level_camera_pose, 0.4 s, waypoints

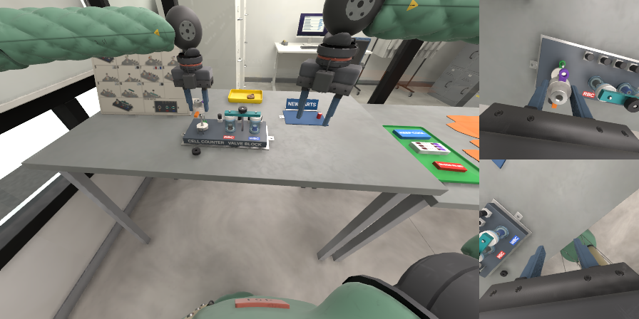R 189 206 373, 0 100 0, 82 0 -57, 56. L -140 250 520, 0 100 0, 100 0 -8, 41. Camera 1228, 0 69 72, 100 0 0
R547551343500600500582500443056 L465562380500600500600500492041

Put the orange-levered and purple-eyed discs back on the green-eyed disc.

L465564380500600500600500492033
